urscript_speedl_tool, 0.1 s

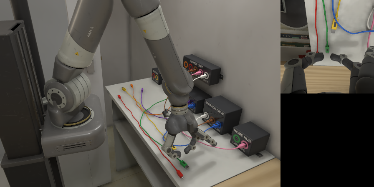R 159 596 635, 12 98 -16, 89 -4 46, 17, tips 0 -22 158, 30 123 158, 0 19 160, -30 125 157. Camera 648, 0 47 88, 100 0 0

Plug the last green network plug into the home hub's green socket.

speedl(in_tool([0.033, -0.001, 0.040, 0.01, 0.00, 0.04]), a=5)
rq_move(226)
set_thumb([0.000, 0.000, 0.000])
set_index([0.000, 0.000, 0.000])
set_middle([0.000, 0.000, 0.000])
set_ring([0.000, 0.000, 0.000])
